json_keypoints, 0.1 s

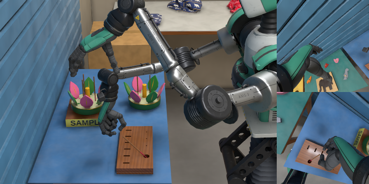R 519 -15 925, -61 15 -78, 77 -10 -63, 7, tips 18 31 106, 18 63 108, 6 44 74, -10 40 66, -22 39 59. L 556 247 1306, 1 0 -100, -100 0 -1, 96, tips 15 12 123, 21 -106 124, 4 -106 125, -13 -107 122, -28 -104 102. Base. Camera 396 1381 1831, 3 -88 -47, -100 -3 -1
{"right": {"points": [592.9, -33.0, 1017.8, 508.8, -14.0, 933.2, 529.8, -16.9, 916.1], "thumb": [17.8, 31.3, 106.0], "index": [17.8, 63.3, 107.7], "middle": [6.3, 43.8, 73.9], "ring": [-9.8, 40.4, 65.9], "little": [-21.7, 39.0, 59.3]}, "left": {"points": [555.5, 246.6, 1425.8, 498.3, 246.6, 1305.4, 614.3, 246.6, 1306.1], "thumb": [15.1, 12.0, 123.1], "index": [21.1, -105.7, 124.2], "middle": [4.0, -106.2, 125.3], "ring": [-12.5, -106.9, 121.5], "little": [-28.1, -104.4, 102.2]}, "base": [0.0, 0.0, 0.000]}

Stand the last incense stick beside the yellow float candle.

{"right": {"points": [592.7, -23.6, 1006.8, 506.1, -14.1, 923.2, 527.0, -16.1, 905.8], "thumb": [17.1, 30.7, 105.9], "index": [17.7, 63.1, 107.6], "middle": [6.2, 43.2, 73.6], "ring": [-9.9, 40.5, 66.1], "little": [-21.5, 39.0, 59.2]}, "left": {"points": [554.9, 246.3, 1426.0, 497.7, 246.3, 1305.7, 613.7, 246.2, 1306.4]}}
